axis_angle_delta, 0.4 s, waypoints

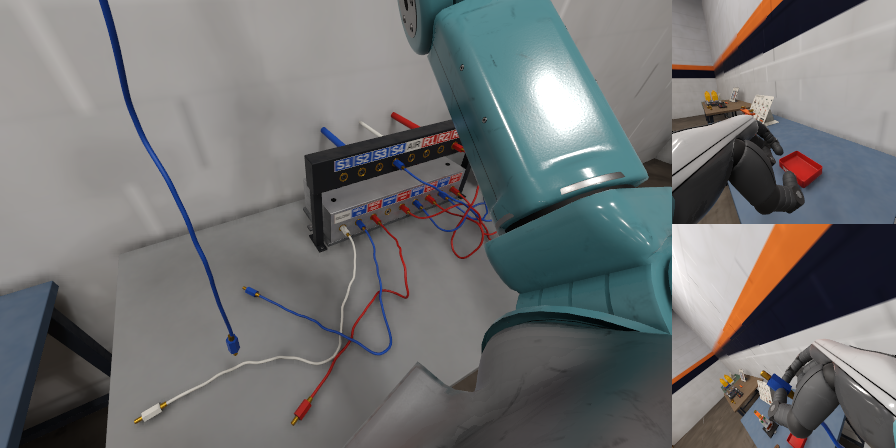R 424 -86 1679, -14 97 -21, 99 15 0, 4, tips 18 34 106, 18 60 108, 7 46 63. L 394 475 1063, 67 -21 -71, -52 -81 -25, 17, tips 17 -25 106, 17 -70 107, 6 -44 74. Base. Head -42 42. Camera 106 -56 1449, 55 -50 -67, -67 -74 0

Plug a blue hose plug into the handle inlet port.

right position: 1.4 2.0 -0.2; rotation: -0.84 0.02 -0.54 0.5; gripper: 0.0; thumb: 0.0 2.1 -1.4; index: 0.6 -2.3 -1.8; middle: 0.0 0.0 0.0
left gripper: 1.7; thumb: 0.0 0.0 0.0; index: 0.0 0.0 0.0; middle: 0.0 0.0 0.0
head: 0.1 0.0
